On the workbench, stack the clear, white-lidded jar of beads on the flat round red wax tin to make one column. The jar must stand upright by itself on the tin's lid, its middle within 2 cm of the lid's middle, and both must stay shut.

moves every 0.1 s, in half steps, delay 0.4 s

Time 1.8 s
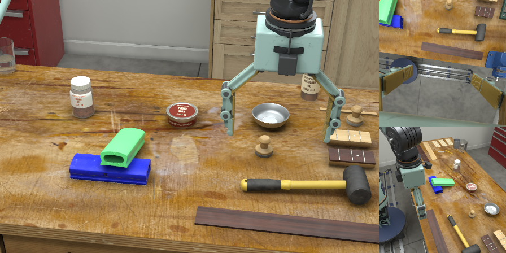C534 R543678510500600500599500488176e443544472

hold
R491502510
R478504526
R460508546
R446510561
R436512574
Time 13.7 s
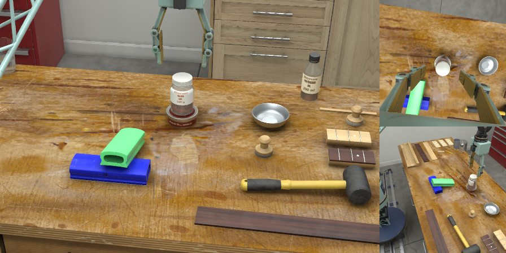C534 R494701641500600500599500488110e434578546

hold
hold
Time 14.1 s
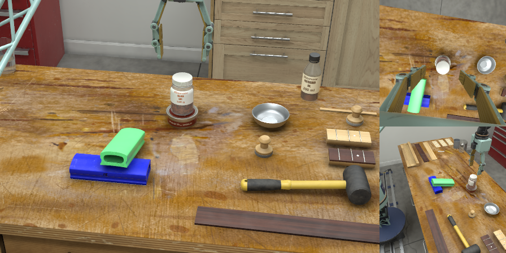C534 R495699641500600500599500488110e434578546

hold
hold
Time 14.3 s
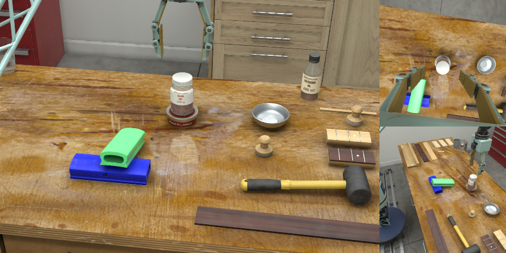C534 R495699641500600500599500488110e434578546

hold
hold
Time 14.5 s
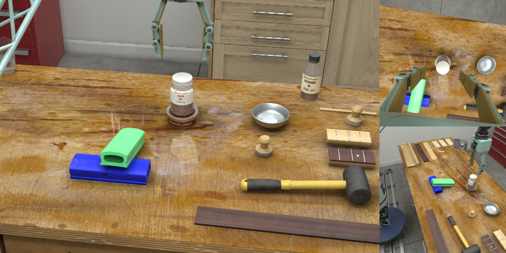C534 R495699641500600500599500488110e434578546

hold
hold
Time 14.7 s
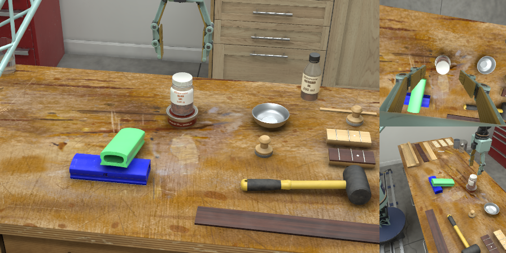C534 R495699641500600500599500488110e434578546

hold
hold
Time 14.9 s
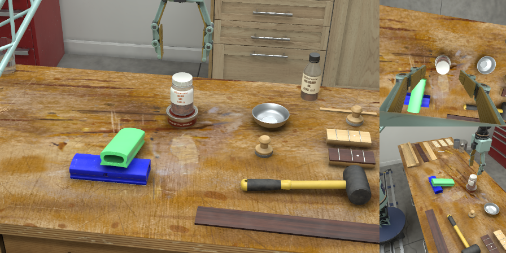C534 R495699641500600500599500488110e434578546

done
